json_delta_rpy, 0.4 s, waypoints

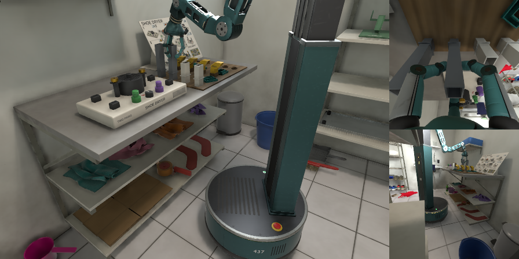R 447 -226 933, 12 20 -97, -49 86 12, 24, tips 0 -21 151, 19 11 151, -16 9 151. Base. Camera 204 947 1199, 10 -86 -50, -99 -10 -2

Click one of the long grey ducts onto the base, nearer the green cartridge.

{"arm": {"position": {"x": 2.2, "y": 1.9, "z": 45.6}, "rotation": {"roll": -0.4, "pitch": -0.2, "yaw": 0.3}, "grip": 0.06, "thumb": {"thumb_x": 0.0, "thumb_y": 29.8, "thumb_z": -18.2}, "index": {"index_x": -35.4, "index_y": -20.7, "index_z": -28.2}, "middle": {"middle_x": 33.0, "middle_y": -19.0, "middle_z": -26.0}}}
